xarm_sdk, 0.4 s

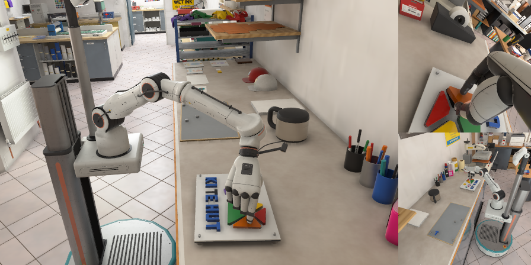R 592 -580 58, -2 -5 -100, -34 -94 6, 9, tips 21 43 175, 23 83 176, 9 64 88, -14 61 79, -31 59 72. Base. Camera 378 -1397 764, 6 90 -43, 100 -9 -4
arm.set_servo_cartesian([591.8, -579.6, 57.8, 176.8, 0.3, -19.8])
arm.set_gripper_position(59)
arm.move_thumb(20.5, 42.9, 175.5)
arm.move_index(22.8, 83.3, 175.8)
arm.move_middle(9.5, 64.1, 88.5)
arm.move_ring(-14.0, 60.9, 79.3)
arm.move_little(-31.1, 59.4, 72.4)
base.move(0.0, 0.0, 0.0)

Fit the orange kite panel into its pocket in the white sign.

arm.set_servo_cartesian([591.8, -580.2, 57.1, 176.8, 0.4, -19.8])
arm.set_gripper_position(44)
arm.move_thumb(21.5, 45.9, 175.5)
arm.move_index(21.8, 85.3, 176.8)
arm.move_middle(9.5, 63.1, 93.1)
arm.move_ring(-14.0, 59.8, 82.3)
arm.move_little(-30.1, 57.9, 74.9)
base.move(-0.1, -0.1, 0.0)
